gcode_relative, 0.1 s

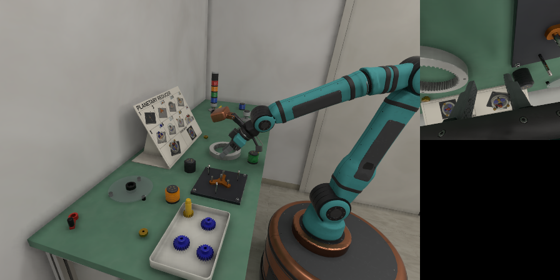R 537 126 70, 63 8 -77, -10 99 1, 46. Camera 281 969 537, 32 -85 -42, -93 -37 4

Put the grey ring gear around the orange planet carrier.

G91 G1 X4.6 Y-10.2 Z-3.9 A0.0 B0.4 C-1.3 S46.2
